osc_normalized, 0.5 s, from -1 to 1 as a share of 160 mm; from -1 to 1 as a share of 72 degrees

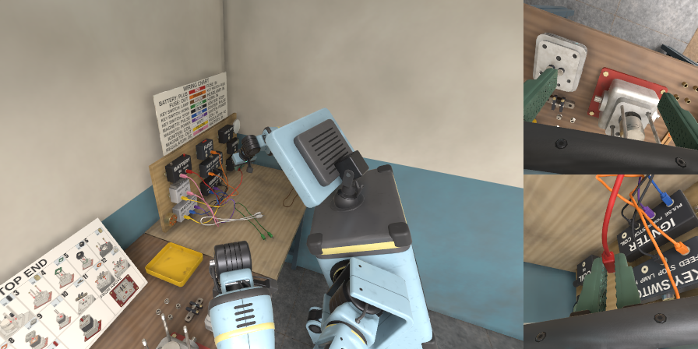R 602 -402 208, 43 -37 -82, 66 75 0, 11. L 340 336 229, 0 0 -100, -1 100 0, 110. Base. Camera 194 680 870, 22 -83 -52, -96 -28 4

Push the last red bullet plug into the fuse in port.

[0.545, 0.220, 0.354, 0.001, -0.002, 0.408, 1.00, 0.000, 0.000, 0.000, 0.000, 0.000, 0.000, -1.00, 0.000, 0.000, 0.000]
